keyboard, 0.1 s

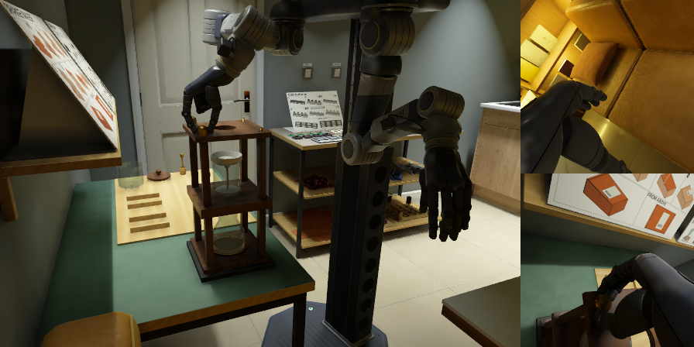R -127 162 814, -1 100 0, -97 0 25, 17, tips 14 30 124, 24 63 125, 6 63 125, -10 42 56, -22 42 51. L 333 310 653, 0 100 0, 21 0 98, 96, tips 15 12 123, 21 -106 124, 4 -106 125, -13 -107 122, -28 -104 102. Base. Camera 547, 0 32 95, 100 0 0

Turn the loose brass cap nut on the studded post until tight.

R> a1 s1 e3 x14
